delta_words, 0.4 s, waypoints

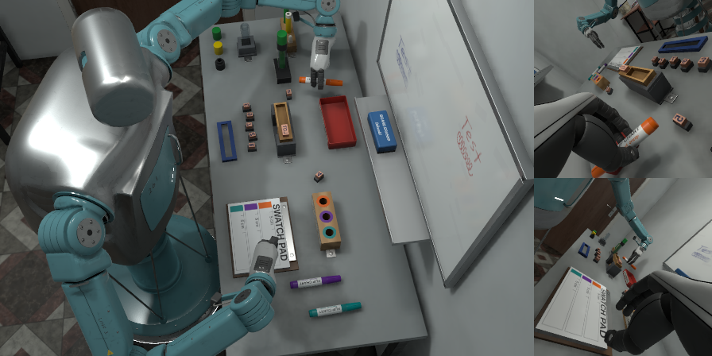R -37 1214 487, 7 95 31, 23 -32 92, 34, tips 15 23 124, 21 71 125, 4 71 125. L 109 1249 1061, 0 100 -4, 9 4 100, 14, tips 15 -30 124, 22 -58 125, 4 -59 125. Base. Camera 1326, -3 86 51, 100 3 0

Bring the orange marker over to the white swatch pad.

R left 10 down 3 near 8 cw 9 open 1t500499500i500500500m500500500 L left 33 up 45 near 80 tipnear 2 cw 3 tipleft 1 close 14t501484495i499510496m500505498 B500500500
